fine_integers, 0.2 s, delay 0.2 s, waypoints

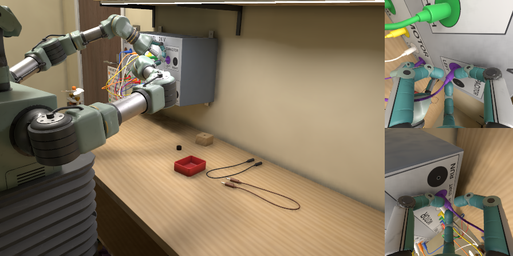R 751 78 217, 79 23 -57, -57 59 -57, 22, tips 0 -18 131, 17 10 132, -17 10 132. L 760 100 357, 68 -43 -59, 70 14 70, 23, tips 0 19 132, 17 -10 133, -17 -10 132. Base. Camera -333 -867 533, 77 56 -31, 60 -80 5
75088,7819,21659,-10884,18968,-2779,2193,0,-1770,13129,1663,976,13209,-1731,984,13237,75957,10010,35709,16052,15254,2720,2286,0,1925,13204,1695,-956,13261,-1689,-990,13228,0,0,0

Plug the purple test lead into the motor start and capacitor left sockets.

73288,7718,22659,-10984,19016,-2817,2706,0,-2207,13316,1799,1065,13215,-1831,984,13237,74256,10609,36209,16050,15236,2730,2465,0,1957,13268,1850,-1031,13277,-1742,-1028,13257,-75,13,7
